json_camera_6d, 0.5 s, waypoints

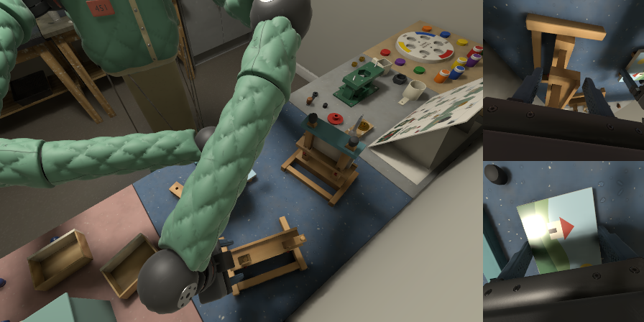R -30 44 773, 22 42 88, 59 66 -47, 99. L -21 228 530, 43 23 87, -31 -87 39, 65. Camera 691, -4 -55 -83
{"right": {"position": [-0.030, 0.044, 0.773], "rotation": [0.779, -0.619, 0.099, 0.586, 0.661, -0.469], "gripper": 0.099}, "left": {"position": [-0.021, 0.228, 0.530], "rotation": [-0.848, 0.437, 0.301, -0.311, -0.868, 0.386], "gripper": 0.065}}

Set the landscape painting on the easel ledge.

{"right": {"position": [-0.029, 0.009, 0.712], "rotation": [0.783, -0.592, 0.189, 0.571, 0.565, -0.596], "gripper": 0.089}, "left": {"position": [-0.050, 0.168, 0.470], "rotation": [-0.867, 0.423, 0.263, -0.289, -0.857, 0.428], "gripper": 0.065}}
